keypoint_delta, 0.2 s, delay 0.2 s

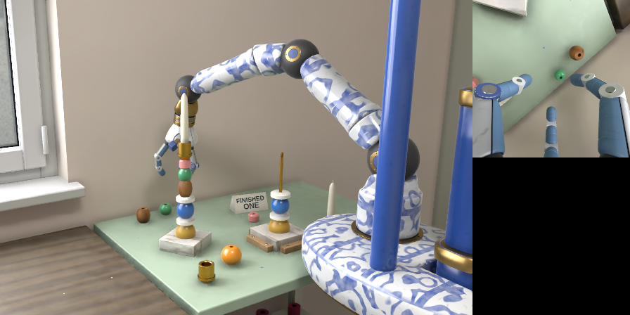R -165 455 1554, -15 98 16, -74 -22 64, 69, tips 0 -42 146, 37 21 146, -37 21 146. Base. Camera 613, 0 26 97, 100 -1 0

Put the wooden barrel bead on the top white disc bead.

R433564491501502506474496480t500500500i500500500m500500500 B500500500
